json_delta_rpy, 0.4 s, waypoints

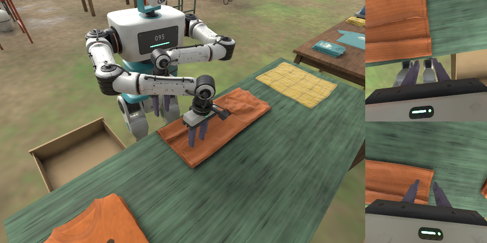R 556 -74 944, 0 -1 -100, 12 -99 1, 47. L 328 -103 943, 0 -1 -100, 12 -99 1, 47. Base. Camera 914 -422 1544, -56 43 -71, 57 82 4

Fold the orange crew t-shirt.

{"right": {"position": {"x": 0.5, "y": -2.8, "z": 0.0}, "rotation": {"roll": 0.2, "pitch": -0.1, "yaw": 0.0}}, "left": {"position": {"x": -0.9, "y": -1.7, "z": 0.1}, "rotation": {"roll": -0.2, "pitch": -0.2, "yaw": -0.3}}, "base": {"forward": 2.9, "left": 0.0, "turn_left": 1.1}}
